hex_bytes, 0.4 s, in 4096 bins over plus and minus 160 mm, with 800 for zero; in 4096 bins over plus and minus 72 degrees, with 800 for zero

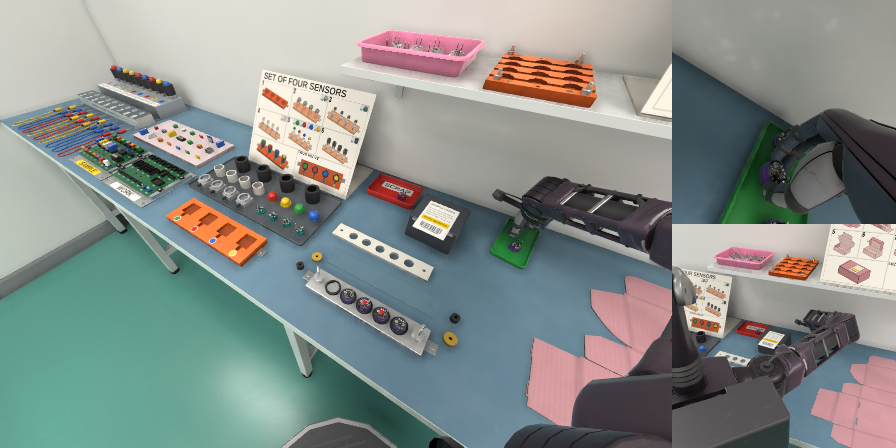R 469 496 452, 0 100 0, 74 0 67, 20, tips 13 23 104, 20 55 106, 6 56 105, -9 34 52, -18 33 48. Base. Head -12 46. Camera 519, 0 72 69, 100 0 0

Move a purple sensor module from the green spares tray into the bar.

93E70254280280279FF018008008007FF7EF7F68008008008017FF7EE7F88037E8800800800800800
